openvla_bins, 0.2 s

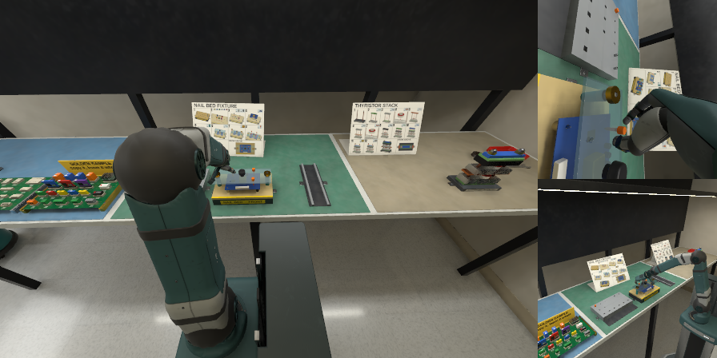R -174 -45 816, 40 38 84, -67 -51 54, 15, tips 15 26 124, 15 68 126, 7 44 68. Base. Head -92 43. Camera 648, 0 -73 -68

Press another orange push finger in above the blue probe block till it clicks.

128 128 128 128 128 128 40 128 128 128 128 128 128 128 129 129 128 128 128 128 128
